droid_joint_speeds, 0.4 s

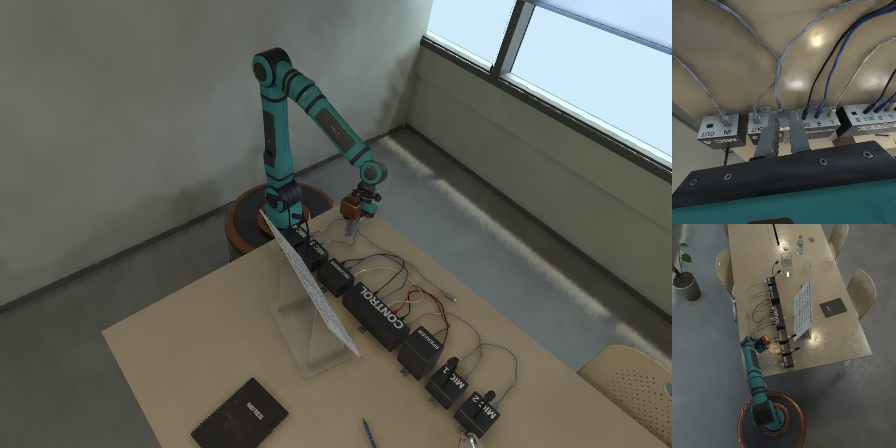R joints -44 -8 124 -35 64 99, 496 256 848, 41 -33 -85, 64 77 1, 15. Base. Camera 1540 55 1929, -70 10 -71, 7 100 7

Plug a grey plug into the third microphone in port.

[0.24, 0.12, 0.09, 0.01, -0.09, 0.25, 1.00, 0.000, 0.000, 0.000]
